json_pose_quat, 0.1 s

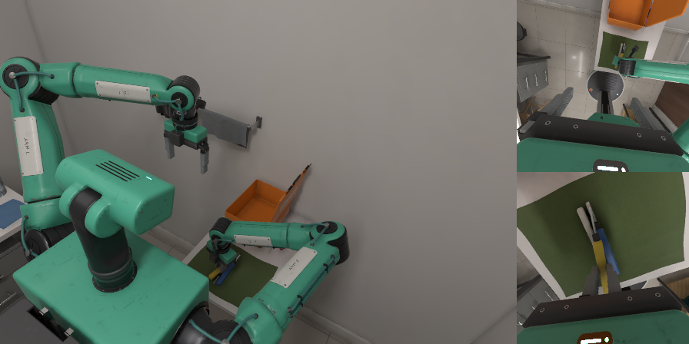R 444 8 57, 0 1 -100, -20 -98 -1, 15. L 408 115 530, 0 0 -100, 0 -100 0, 110. Base. Camera -138 -368 1063, 72 33 -61, 49 -87 10
{"right": {"position": [0.444, 0.008, 0.057], "rotation": [0.003, -0.995, 0.101, -0.002], "gripper": 0.015}, "left": {"position": [0.408, 0.115, 0.530], "rotation": [0.000, 1.000, 0.001, 0.000], "gripper": 0.110}, "base": [0.000, 0.000, 0.000]}

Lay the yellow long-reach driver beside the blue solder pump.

{"right": {"position": [0.455, 0.018, 0.055], "rotation": [0.002, -1.000, 0.031, -0.005], "gripper": 0.009}}
